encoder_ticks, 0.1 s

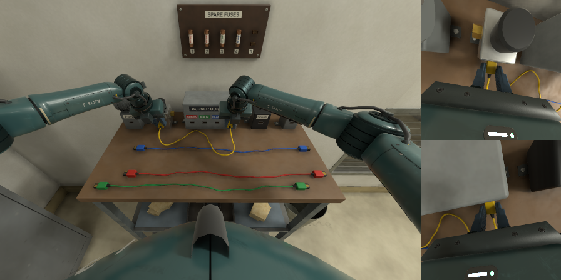R joints 76 20 -81 73 -120 74 -126, 615 -81 50, 38 6 -92, 1 -100 -6, 21. L joints 83 39 -94 77 -100 60 -141, 615 204 53, 35 -16 -92, -6 -99 14, 22. Torso joints 402. Base. Head 0 46. Camera 104 0 472, 70 0 -71, 0 -100 0
2908,2274,1124,2875,686,2885,617,21,2998,2487,984,2923,914,2730,446,22,402,0,0,2048,2048,2568

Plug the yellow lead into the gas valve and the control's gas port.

2907,2278,1125,2878,675,2871,621,0,2995,2487,988,2919,907,2714,445,0,402,1,0,2048,2047,2568
